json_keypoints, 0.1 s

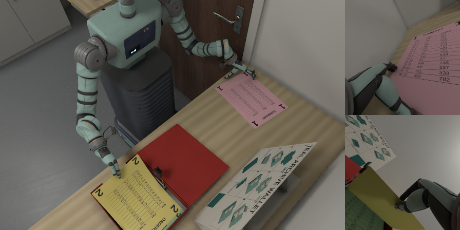R 518 -475 155, 54 -19 -82, 82 -11 57, 0, tips 12 33 105, 14 45 106, 6 36 58. L 497 304 -3, 15 -14 -98, -78 -62 -3, 81, tips 14 31 89, 18 -110 89, 3 -111 91. Base. Camera 953 -542 1048, -44 36 -83, 70 71 -7
{"right": {"points": [453.6, -452.0, 253.1, 510.3, -474.2, 149.1, 526.6, -476.4, 160.4], "thumb": [12.3, 33.1, 105.2], "index": [13.7, 44.8, 105.8], "middle": [5.6, 36.4, 57.7]}, "left": {"points": [478.3, 321.0, 114.1, 457.5, 272.6, -4.9, 536.3, 335.0, -1.5], "thumb": [13.8, 31.4, 88.9], "index": [17.9, -109.6, 89.5], "middle": [3.3, -110.7, 90.6]}, "base": [0.0, 0.0, 0.000]}

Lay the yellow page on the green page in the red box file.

{"right": {"points": [429.1, -452.0, 208.6, 489.5, -474.0, 106.8, 505.4, -476.2, 118.7], "thumb": [13.3, 40.0, 103.2], "index": [14.9, 36.9, 103.4], "middle": [5.6, 36.4, 57.5]}, "left": {"points": [479.3, 321.5, 112.1, 457.9, 272.4, -6.5, 536.6, 335.0, -3.9], "thumb": [14.2, 31.2, 89.2], "index": [18.7, -109.1, 90.1], "middle": [3.3, -107.3, 92.9]}, "base": [0.0, -0.1, 0.000]}
